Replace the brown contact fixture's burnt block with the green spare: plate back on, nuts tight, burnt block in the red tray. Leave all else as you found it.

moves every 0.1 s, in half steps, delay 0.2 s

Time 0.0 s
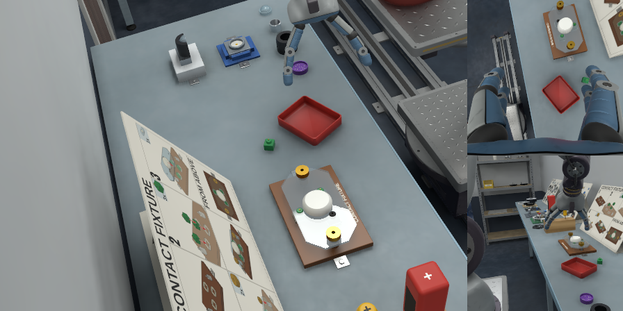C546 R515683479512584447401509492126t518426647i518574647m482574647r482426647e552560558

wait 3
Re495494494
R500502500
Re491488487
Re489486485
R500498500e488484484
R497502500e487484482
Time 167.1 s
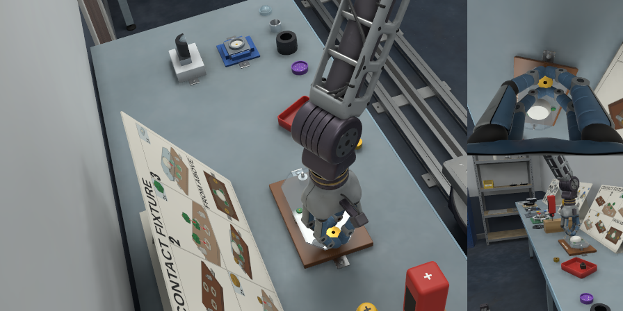C546 R510716407500600500408500462000t519495646i518506646m482505646r482498645e554580449

R500500500500622500500t499508496m500487494
R500500500500622500500t499508496i500488494m500485493r500511495
R500500500500622500500t500508496i500490495m500487494r500508496
R500500500500622500500t500509496r500509496
R500500500501622502500t500509496i500490495m500484492r500510495
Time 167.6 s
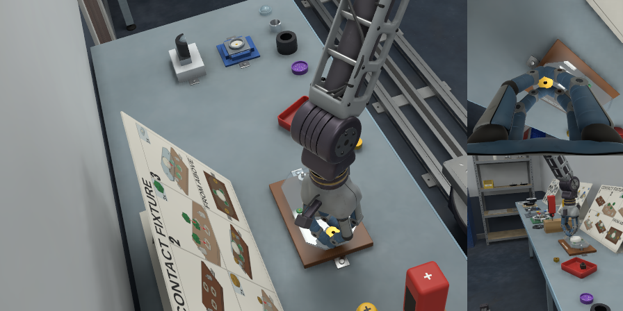C546 R510716408500600500434500575000t519495646i518504646m482507647r482499645e554580449

R500500500503622500500t499510496i500492496m500486494r500508497
R502498499500622500500m500486493
R500500500500614500500t499509496i500493497m500486494r500507497
R501500502500572500500t500509496i500494498m500487495r500505498
R499500498500526500500t500508496i500495498m500488495r500503498
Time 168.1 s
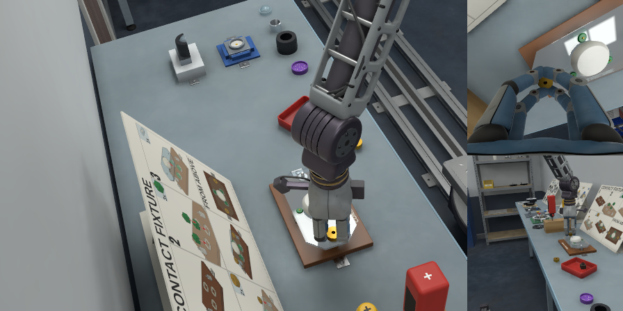C546 R510716407500600500528500596000t519494648i518502645m482508648r482500645e554580449

Rr500504498
Ri500495498m500486494
Rt500509496i500493497m500484493r500507497
R500498500t500504497i500498498m500490494r500502498
R500498500500502500500t500495499i500508501m500501497r500491501
Rt500489500i500515502m500508498r500484502
Rt500487500i500517502m500508499r500483502
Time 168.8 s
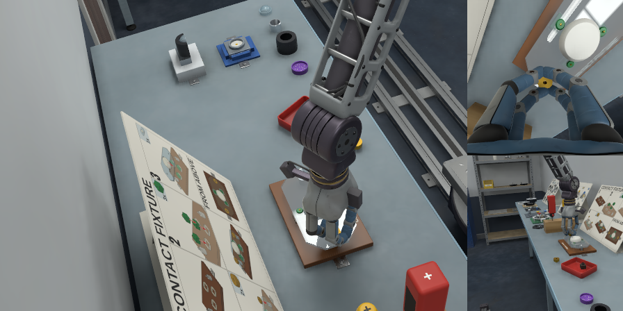C546 R510715407500600500557500583000t519494647i518502645m482509648r482498645e554580449

Rt500492500i500516501r500485501
Ri500506500r500494500
R500498500i500501500r500499500
R500490500m500501500
R501482504500494500500
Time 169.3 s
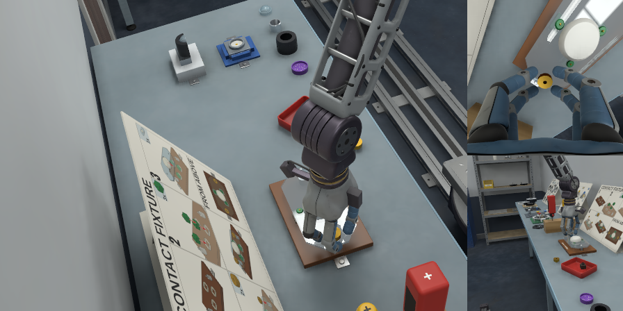C546 R510715407500600500557500582022t519482646i518520646m482517647r482480646e554579449

R506472523500470500500r500501500
R513468545500440500500
R520478565500414500500
R525494576500398500500
R527500582500390500500
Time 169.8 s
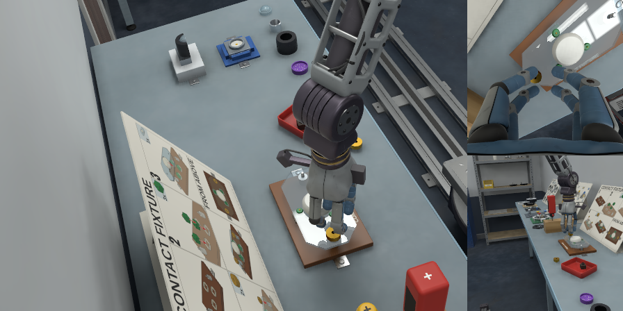C546 R511709414500600500530500595021t519482646i518518646m482518647r482482646e555572452

R525500583500388500500
R525500583500388500500
R525500583502388499500
R524500581502388499500
R526500580500388500500
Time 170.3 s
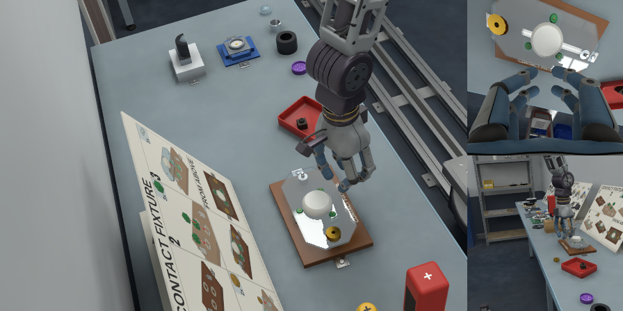C546 R518709436500600499435500576021t519482646i518518646m482518647r482482646e553562461

R525500583500390500500
R525502583500390500500
R526506580500388500500
R524512574500394500500
R516528553502428499500
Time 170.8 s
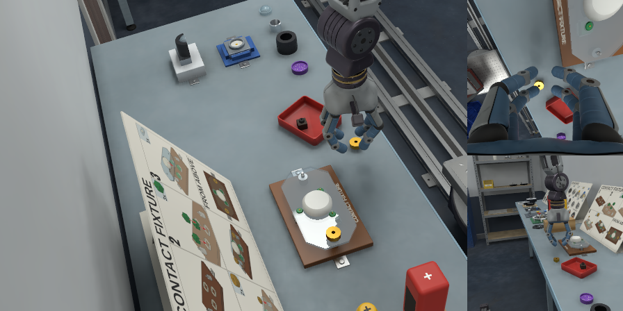C546 R525709460500600500404500473021t519482646i518518646m482518647r482482646e549555474

R507542527502464499500
R503538508500486500500
R501524502
hold
hold
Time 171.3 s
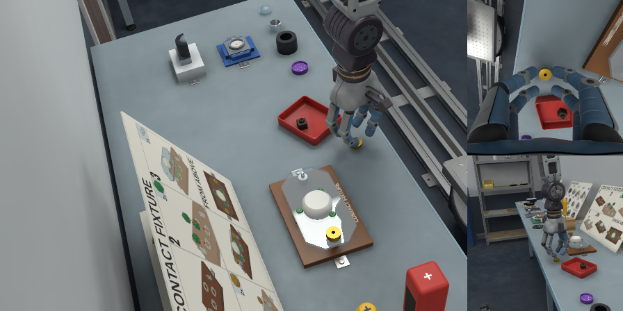C546 R527717468500600500419500441021t519482646i518518646m482518647r482482646e545560477

R500500500
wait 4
R500508500
R502518499t500504499i500495499m500494498r500505499
R502524499t500501500i500499500m500499500r500501500
R500524500t500501500i500499500m500498500r500501500
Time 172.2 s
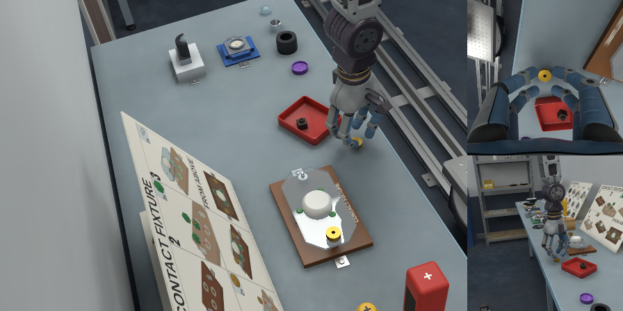C546 R527718467500600500419500441021t519482646i518518646m482518647r482482646e544562476

R500520500t500504499i500494498m500494498r500506498
R499514498t500502501i500498501m500498501r500502501
Rt500504501i500497501m500497501r500503501
Rt500503500i500498501m500498501r500502501
Rt500505500i500496500m500495500r500504500
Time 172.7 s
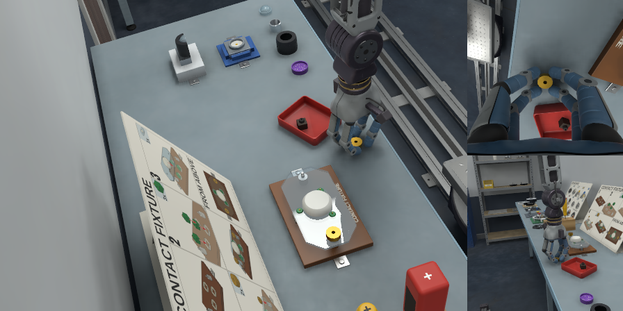C546 R527724467500600500419500441011t519486646i518513645m482512645r482487645e542567475

Rt500505500i500495500m500495500r500505500
Rt500505500i500495500m500495500r500505500
Rt500505500i500495500m500495500r500505500
Rt500502500i500497500m500498500r500503500
Rt500503498i500495497m500495497r500505497
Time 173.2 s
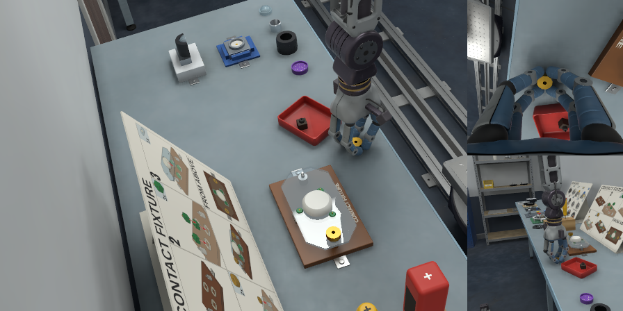C546 R527724467500600500419500441001t519492647i518509647m482508647r482491647e542567475

Rt500506496i500490495m500490495r500510495
Rt500508496i500489494m500488494r500511494
R500498500i500489495r500511495
R500490500
R500478500
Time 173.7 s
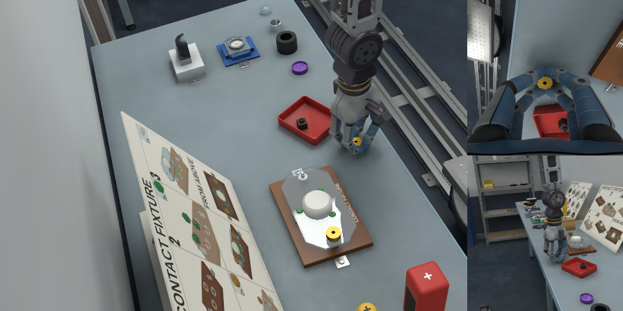C546 R527724467500600500419500441000t519494646i518506646m482505646r482493646e542567475

R500460500500498500500
R496444498500490500500
R486442491502458499500
R472450478500420500500
R462470471500396500500t499508497i500489495m500489495r500512495
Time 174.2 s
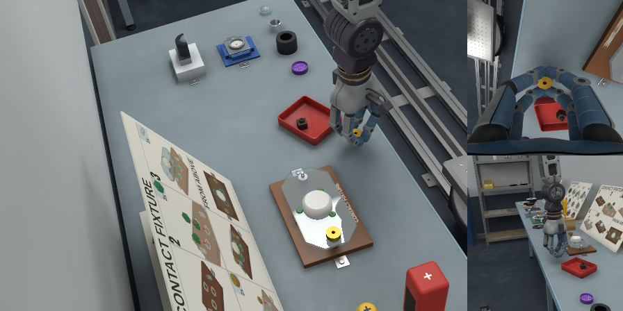C546 R527714467500600500423500436000t519495646i518506646m482505646r482493646e546557477

R461488469500388500500t499509496i500487494m500487494r500513494
R459498468500386500500t499510495i500485493m500485493r500515493
R459500468500384500500t500510495
R458500469500384500500r500516493
R459500470500384500500m500485492
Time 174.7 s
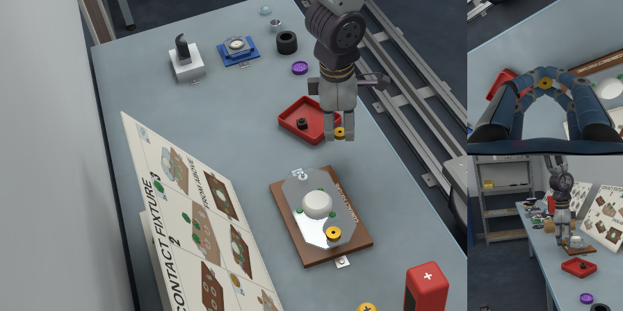C546 R517709459500600500510500400000t519495646i518506646m482505646r482494646e547558475

R461500469500384500500
R459500468498384501500
R459500468498384501500
R461502469500386500500
R466510473500400500500
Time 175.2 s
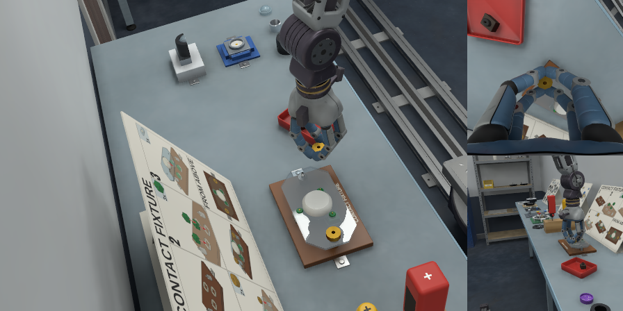C546 R507709451500600500587500452000t519495646i518506646m482505646r482494646e546562473

R473518480498422501500
R485518489498456501500
R495514496
Rt500508496i500487494m500487494r500513494
Rt500507497i500489495m500489495r500511495
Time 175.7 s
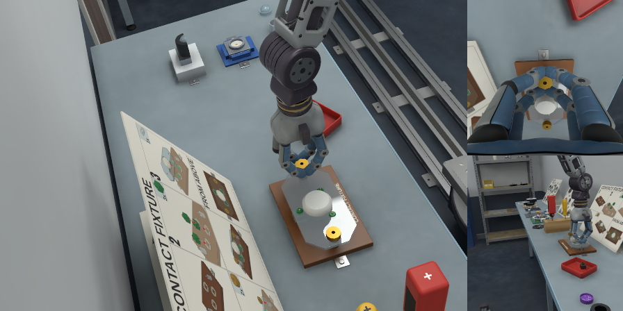C546 R499712445500600500596500527000t519495646i518506646m482505646r482494646e544569470

R501500502
hold
hold
hold
hold
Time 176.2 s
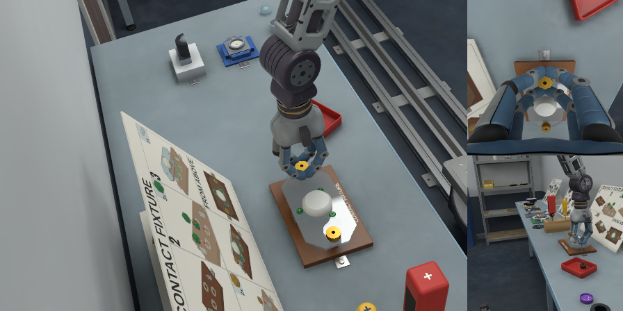C546 R499713445500600500596500528000t519495646i518506646m482505646r482494646e543569470

R500502500
R500504500
R500508500
R500508500
R500508500
R500506500
hold
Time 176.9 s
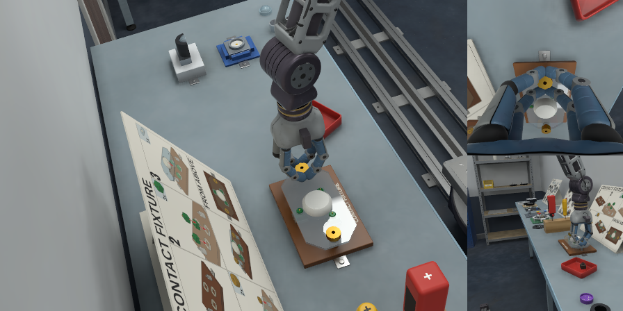C546 R499714445500600500596500528000t519495646i518506646m482505646r482494646e543570470

R501502502500508500500
R500502500500548500500i500488495m500488494r500512494
R500502500502594499500t499508496m500487494r500513494
R500502500502616499500t499510495i500486493m500486493r500514493
R500502500500620500500t499511495i500484492m500484492r500516492
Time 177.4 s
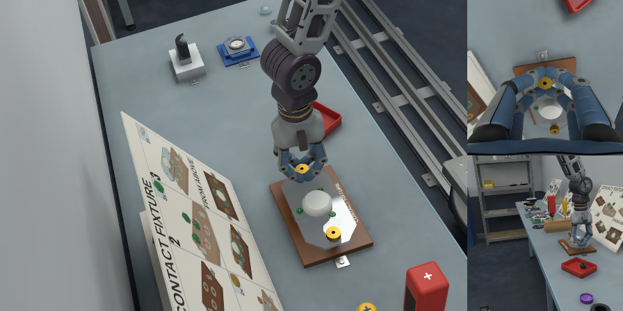C546 R499715445500600500600500504000t519495646i518506646m482505646r482494646e543571470

R500500500500622500500
R500500500500622500500
R500502500500622500500
R500500500500622500500
R500500500500622500500
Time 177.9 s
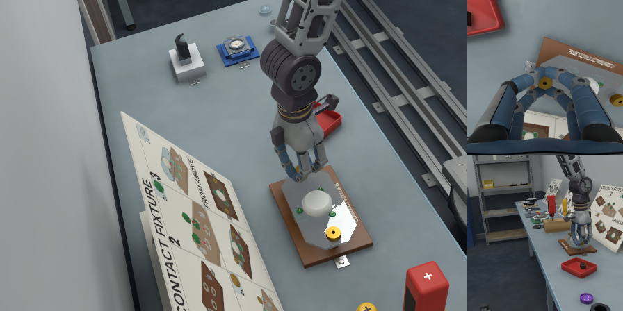C546 R499715445500600500538500407000t519495646i518506646m482505646r482494646e543571470

R500500500500622500500
R500502500500622500500
R500500500500620500500
R500500500500620500500
R500500500499622498500
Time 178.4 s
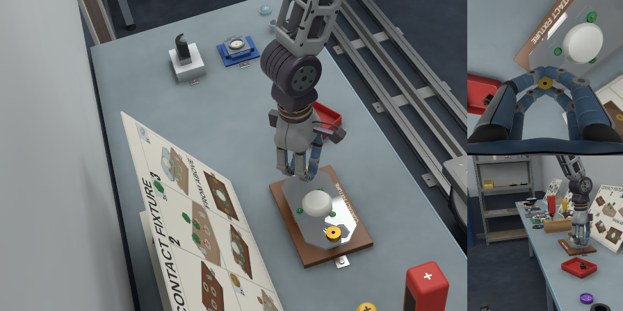C546 R499715445500600500433500426000t519495646i518506646m482505646r482494646e543571470

R500500500500622500500
R500500500500622500500
R500500500500622500500
R500500500500622500500
R500500500500620500500
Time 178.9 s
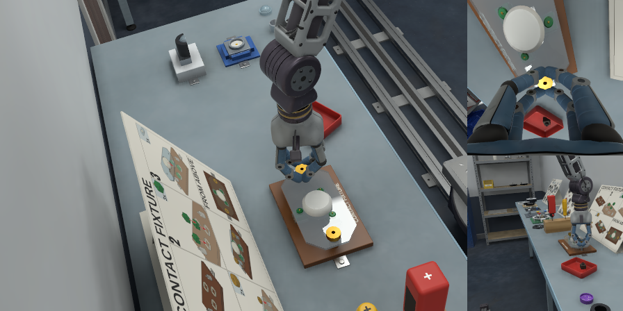C546 R499715445500600500404500528000t518495646i518506646m482505646r482494646e543571470

R500500500500620500500
R500500500500622500500
R500500500500622500500
R500500500500622500500
R499500498500620500500
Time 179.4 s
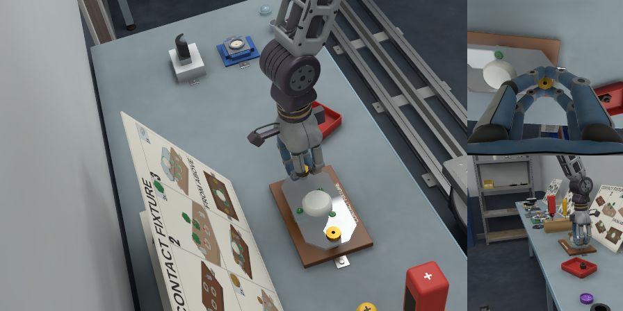C546 R499715445500600500473500596000t518495646i518506646m482505646r482494646e543571470

R499500498500620500500
R500500500502614499500i500485493
R500500500502574499500t500506497i500490495m500490495r500510495
R500500500500530500500t500497499i500501499m500501499r500499499
Rt500491500i500508500m500509500r500492500
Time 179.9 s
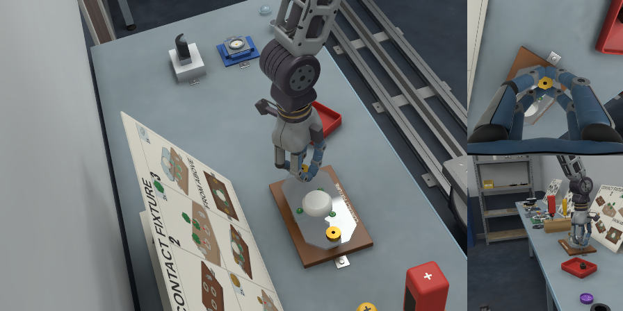C546 R499715445500600500570500571000t518495646i518506646m482505646r482494646e543571470

Rt500491501i500509501m500509501r500491501
Rm500508501
hold
R500500500500492500500t500499500m500501500
R500500500500450500500
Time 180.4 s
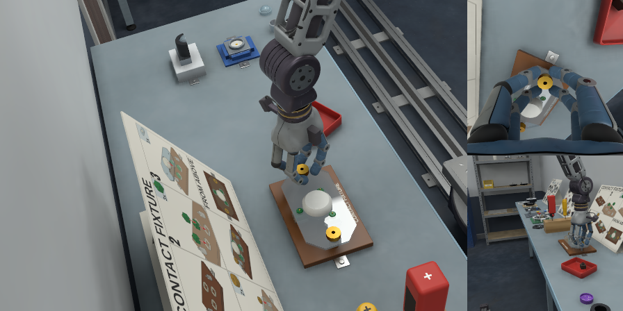C546 R499715445500600500574500567013t519485647i518515646m482515647r482486647e543571470

R500500500500404500500
R500500500500382500500
R500500500500380500500
R500500500500380500500
R500500500500378500500
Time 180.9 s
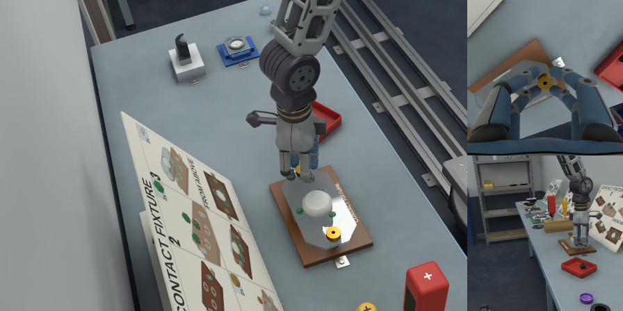C546 R499715445500600500504500600014t519485647i518515647m482515647r482485647e543571470

R500500500498378501500
R500500500498378501500
R500500500500380500500
R500500500500380500500
R500500500500378500500
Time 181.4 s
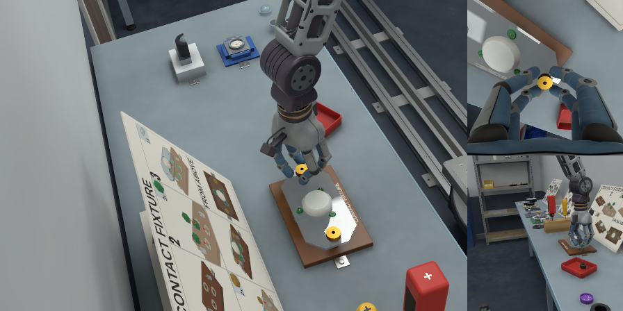C546 R499715445500600500417500556014t519485647i518515647m482515647r482485647e543571470

R500500500500378500500
R500500500500378500500
R500500500500378500500
R500500500500378500500
R500500500500380500500
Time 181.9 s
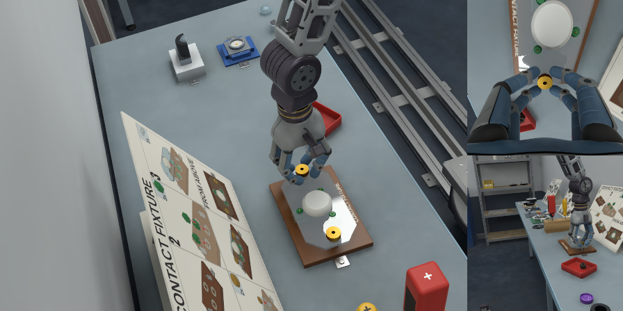C546 R499715445500600500414500450014t519485647i518515647m482515647r482485647e543571470

R500500500500380500500
R500500500500378500500
R500500500500378500500
R500500500500378500500
R500500500500378500500
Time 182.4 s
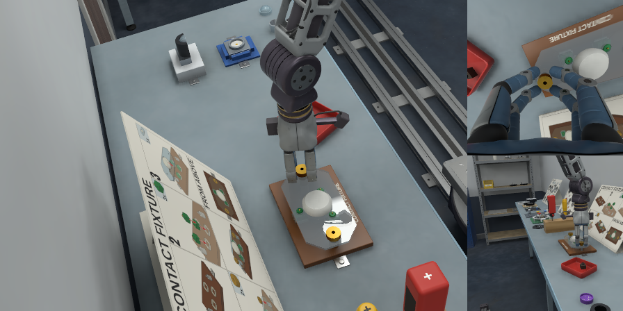C546 R499715445500600500508500400014t519485647i518515647m482515647r482485647e543571470

R500500500500378500500t500502500i500498500m500498500r500502500
R500500500500380500500t500506500i500495500m500495500r500505500
R500500500500380500500m500495500r500506500
R500500500500378500500t500506500i500495500m500495500r500506500
R500500500500386500500t500506500i500495500m500494500r500506500
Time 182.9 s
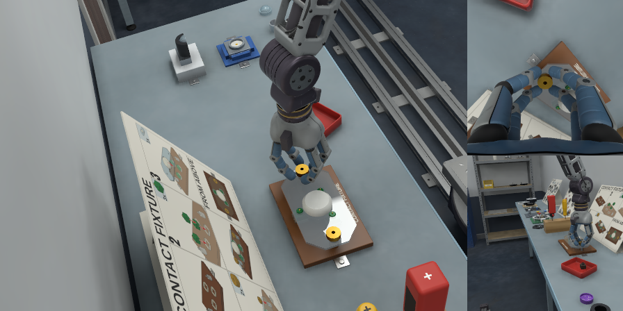C546 R499715445500600500593500463008t519489647i518512647m482512647r482488647e543571470

R500500500500428500500i500495500m500494500r500506500
Rt500501500i500497500m500497500r500502500
R500500500500496500500t500505498i500493497m500493497r500508497
Rt500508496i500488495m500489495r500513494
Rt500511495i500485493m500485493r500516492
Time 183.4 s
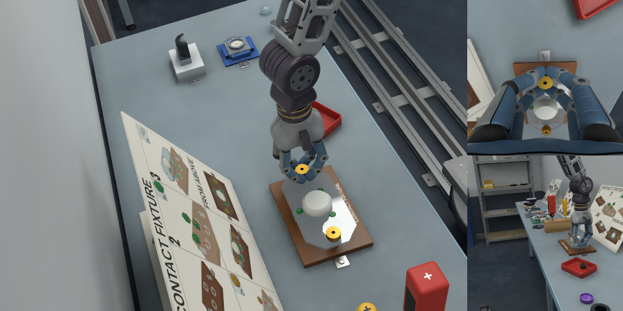C546 R499715445500600500596500528000t519494647i518508647m482507647r482493648e543571470

R500500500500508500500i500485493
R500500500500550500500
R500500500500594500500
R500500500500616500500t499508496i500488494m500488494r500513494
R500498500500622500500t499509496i500486494m500487494r500514494
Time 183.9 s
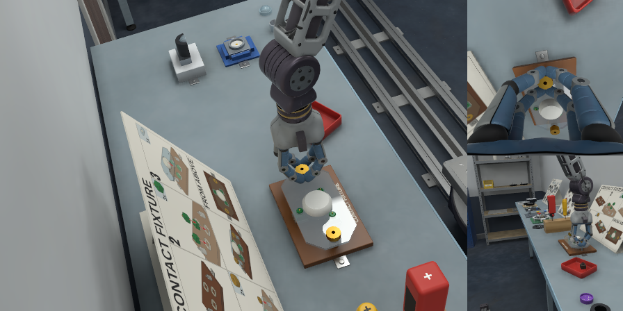C546 R499715445500600500600500504000t519496647i518507647m482506647r482494647e543571470

R500500500500622500500t500510495i500486493m500486493r500515493
R500500500500622500500
R500500500502622499500
R500500500502620499500
R500500500500620500500
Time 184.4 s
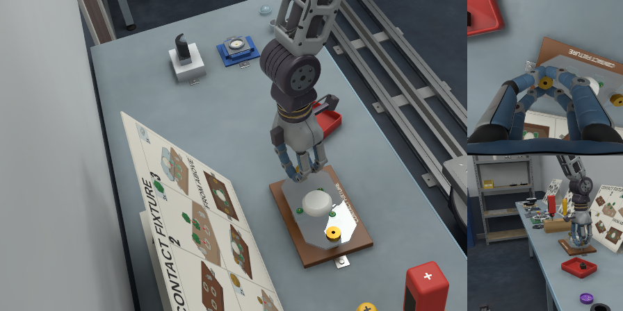C546 R499715445500600500547500412000t519496647i518507647m482506647r482495647e543571470

R500498500500622500500
R500500500500622500500
R500500500500622500500
R500498500500622500500
R500500500500622500500
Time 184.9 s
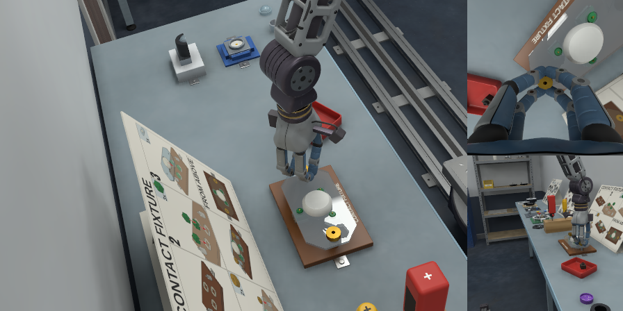C546 R499715445500600500442500419000t519496647i518507647m482506647r482495647e543571470

R500500500500622500500
R499500498500620500500
R500500500500620500500
R500498500500622500500
R500498500500622500500
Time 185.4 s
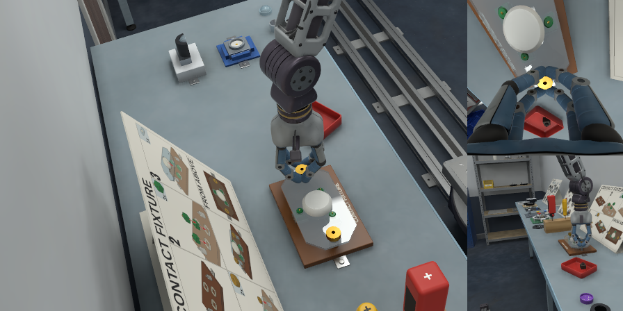C546 R499715445500600500404500528000t519496647i518507647m482506647r482495647e543571470

R500500500500622500500
R500500500500622500500
R500500500500622500500
R500500500500620500500
R500498500502620499500
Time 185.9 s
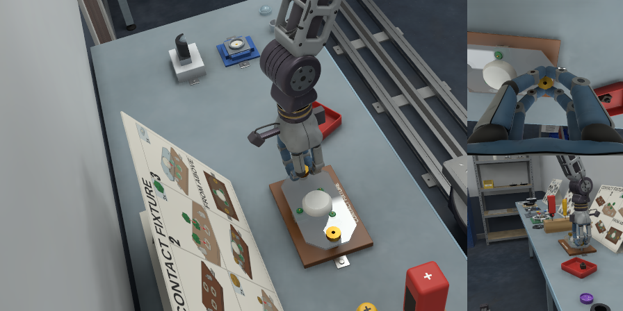C546 R499715445500600500473500596000t519496647i518507647m482506647r482495647e543571470

R500498500502622499500
R499500498500614500500r500514493
R500500500500574500500t499505497i500491496m500492496r500509495
R500500500500530500500t499496499i500501498m500502498r500498498
Rt499490500i500507500m500508500r500491500
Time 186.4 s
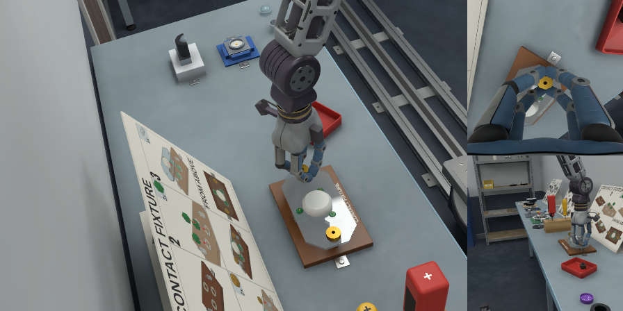C546 R499715445500600500570500571000t519496646i518507647m482506647r482495647e543572470

Ri500508500m500508500r500491500
R500498500t500493501i500508501m500507501r500492501
Rt500498500i500504500r500496500
R500500500500492500500i500501500r500499500
R500500500500450500500
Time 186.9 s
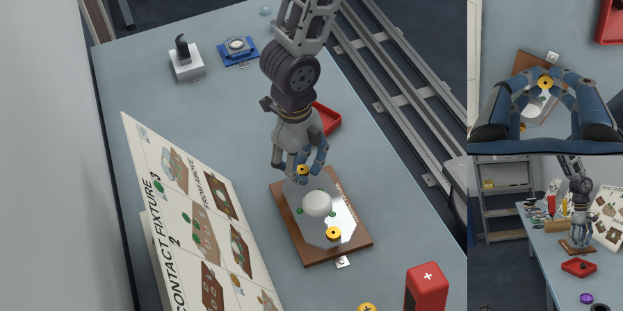C546 R499715445500600500575500567013t518485647i518515646m482514646r482485647e543571470

R500500500500404500500
R500500500500382500500
R500500500500380500500
R500500500500380500500
R500500500500378500500
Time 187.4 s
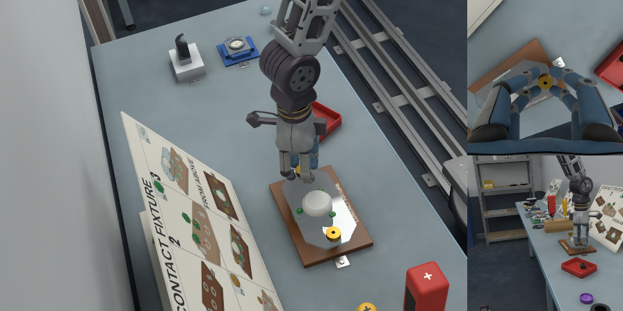C546 R499715445500600500515500599013t518485646i518515646m482515647r482485646e543571470

R500500500500378500500
R500500500499378498500
R500500500499378498500
R500500500498380501500
R500500500498380501500
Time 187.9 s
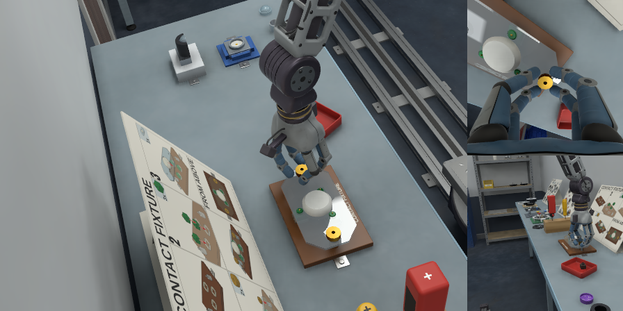C546 R499715445500600500417500556013t518485646i518515646m482515647r482485646e543572470

R500500500500378500500
R500502500500378500500
R500500500500378500500
R500500500500378500500
R500500500500378500500
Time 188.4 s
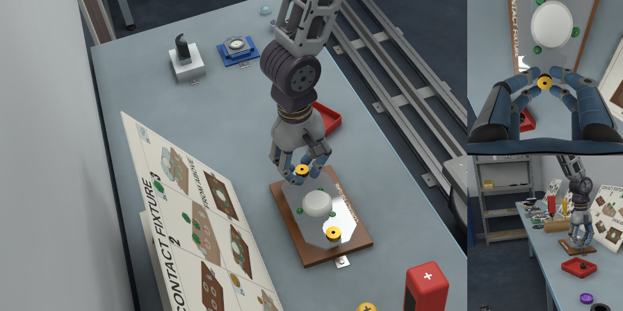C546 R499715445500600500420500440013t518485646i518515646m482515647r482485646e543571470

R500500500500380500500
R500500500500380500500
R500500500500378500500
R500500500500378500500
R500500500500378500500
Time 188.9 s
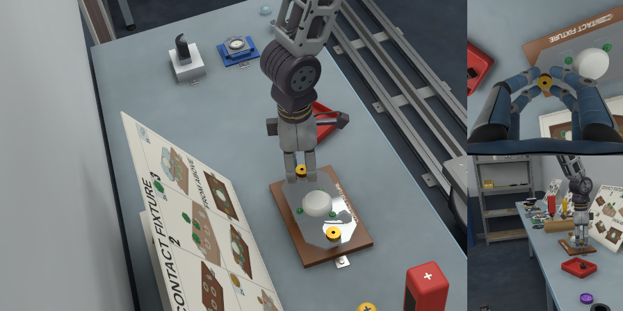C546 R499715445500600500508500400013t518485646i518515646m482515647r482485646e543571470

R500500500500378500500t500501500i500499500m500498500r500501500
R500500500500378500500t500504500i500496500m500495500r500505500
R500500500500380500500m500495500
R500500500500380500500t500504500i500496500m500495500r500505500
R500500500500386500500t500504500i500496500m500495500r500505500
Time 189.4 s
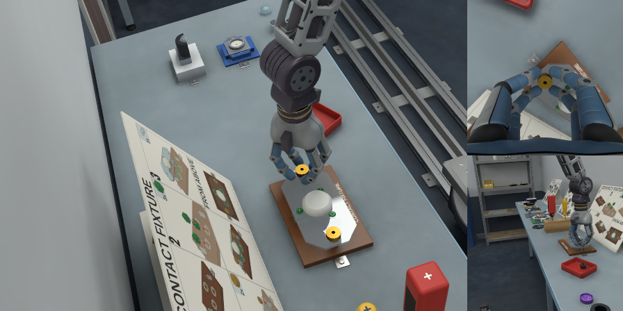C546 R499715445500600500597500474008t518488646i518512646m482512647r482488647e543571470

R500500500500428500500t500504500i500496500m500495500r500505500
R500500500500474500500t500504500i500496500m500495500r500505500
Rt500504500i500495500
Rt500503498i500495498m500494497r500506497
R500500500500508500500t500507497i500490496m500488495r500512495
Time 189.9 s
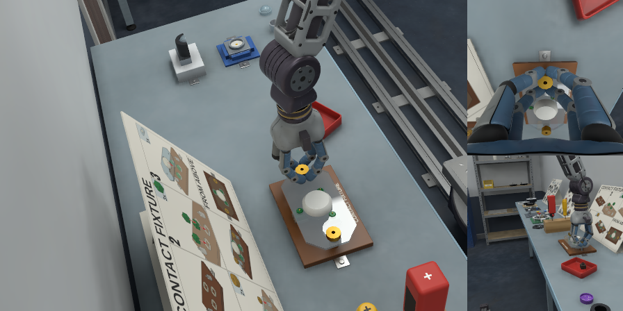C546 R499715445500600500596500528000t518493647i518509647m482507647r482493647e543571470

R500500500500550500500t500510495i500485493m500484492r500516492
R500500500500594500500
R500500500500616500500
R500500500500620500500i500487494
R500500500500622500500
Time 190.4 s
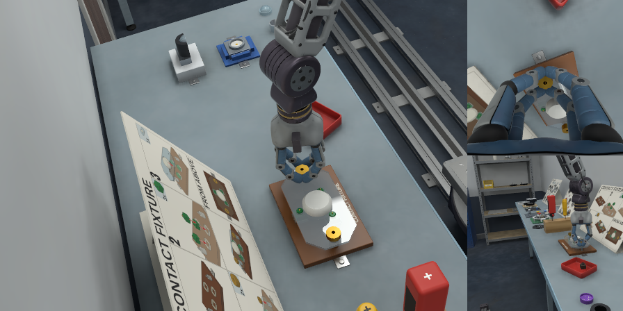C546 R499715445500600500598500483000t518494646i518506646m482506647r482494647e543571470

R500500500500622500500
R500500500500622500500
R500500500500622500500
R500500500500622500500
R500500500500620500500
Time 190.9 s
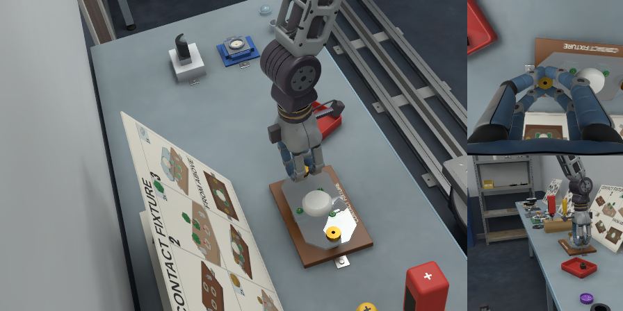C546 R499715445500600500527500404000t518494646i518506646m482506647r482494647e543571470

R500500500500620500500
R500500500500622500500
R500500500500622500500
R500500500499622498500
R500500500499622498500
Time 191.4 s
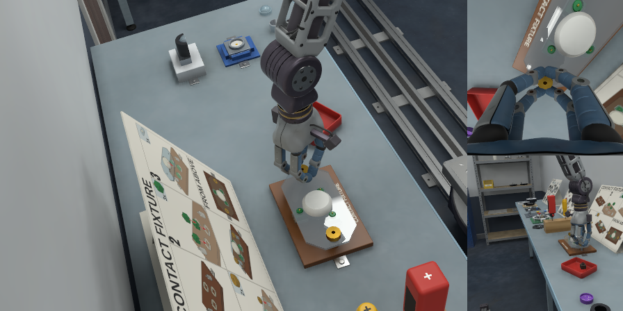C546 R499715445499600500425500434000t518494646i518506646m482506647r482494647e543571470

R500500500500622500500
R500498500502620499500
R500498500500620500500
R500500500500622500500
R500500500500622500500
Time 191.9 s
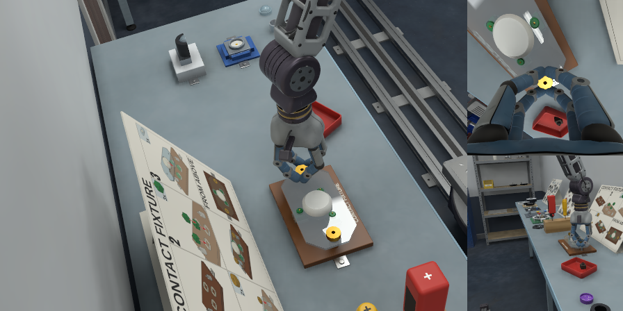C546 R499715445501600500408500538000t518494646i518506646m482506647r482494647e543572470

R500500500500622500500
R500498500500622500500
R500500500502622499500
R500500500502620499500
R499500498500620500500
